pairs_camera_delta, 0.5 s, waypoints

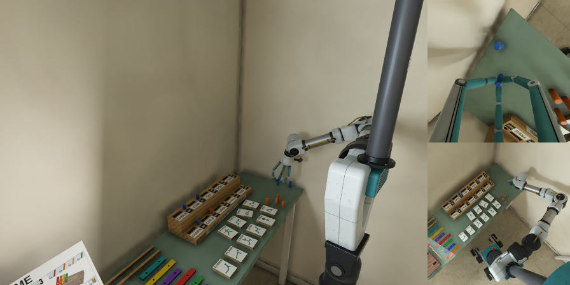R 400 232 1628, -16 81 57, -46 45 -77, 12, tips 0 -12 199, 9 6 199, -12 7 199. Base. Camera 847, 0 -94 -35

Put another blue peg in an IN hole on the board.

position x=-180 y=+16 z=-107 rotation rx=-2.4 ry=-9.9 rz=-6.1 grip=-12 thumb thumb_x=+0 thumb_y=+7 thumb_z=-2 index index_x=-9 index_y=-6 index_z=-4 middle middle_x=+9 middle_y=-5 middle_z=-3 | base forward=+0 left=+0 turn_left=+0.0
